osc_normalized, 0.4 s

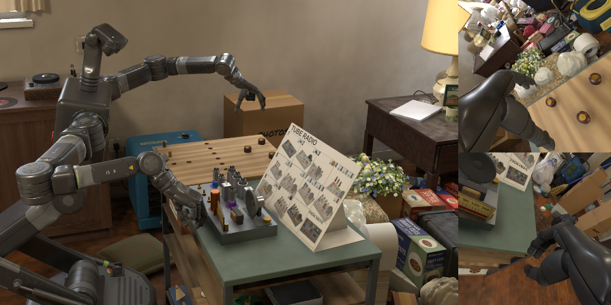R 365 -504 133, 5 -4 -100, 97 -25 5, 18, tips 15 30 124, 23 63 125, 6 63 126, -10 40 66, -22 39 59. L 685 315 191, 0 0 -100, -99 -15 0, 96, tips 15 12 123, 23 -106 124, 6 -106 125, -10 -40 67, -21 -39 60. Base. Camera 243 -2028 1006, 14 91 -39, 99 -15 1

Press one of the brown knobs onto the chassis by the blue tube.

[0.003, 0.000, -0.001, 0.000, 0.000, 0.000, 0.63, 0.000, 0.000, 0.000, 0.000, 0.000, 0.000, 0.000, 0.000, 0.000, 0.000, 0.000, 0.000, 0.000, 0.000, 0.000, 0.034, 0.017, -0.075, 0.000, 0.000, 0.000, -1.00, 0.000, -0.020, 0.003, 0.004, 0.041, 0.007, 0.000, 0.025, 0.000, 0.000, 0.000, 0.000, 0.000, 0.000, 0.000, 0.000, 0.000, 0.000]
